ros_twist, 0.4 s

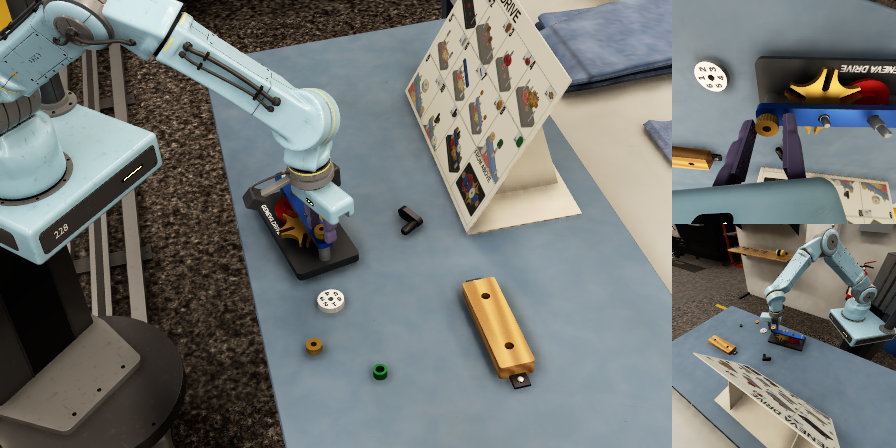R 632 93 78, 0 0 -100, -95 32 0, 31. Camera 1344 -786 1064, -46 60 -66, 83 56 -7

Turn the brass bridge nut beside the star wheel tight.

twist: {linear: {x: 0.003, y: -0.031, z: 0.001}, angular: {x: 0.01, y: 0.00, z: 2.01}}
gripper: {position: 0.031}
